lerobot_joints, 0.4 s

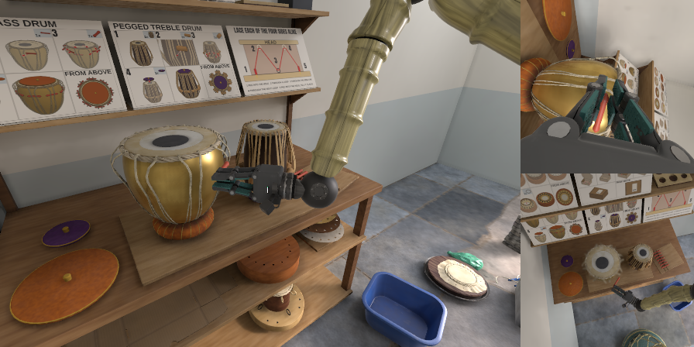R joints 125 26 14 124 -25 77 -112, 795 -190 274, 97 24 -1, 1 -2 100, 13. Torso joints 674. Base. Camera 471 279 581, 38 -80 -46, -90 -43 1
{"j1.pos": 125.3, "j2.pos": 26.1, "j3.pos": 14.2, "j4.pos": 124.0, "j5.pos": -24.8, "j6.pos": 76.6, "j7.pos": -112.0, "grip.pos": 12, "t1.pos": 673.7, "forward.pos": 0.0, "left.pos": 0.0, "turn_left.pos": 0.0}

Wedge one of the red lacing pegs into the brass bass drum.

{"j1.pos": 124.8, "j2.pos": 25.6, "j3.pos": 14.6, "j4.pos": 121.2, "j5.pos": -24.7, "j6.pos": 74.4, "j7.pos": -111.0, "grip.pos": 0, "t1.pos": 673.2, "forward.pos": 0.0, "left.pos": 0.0, "turn_left.pos": 0.0}
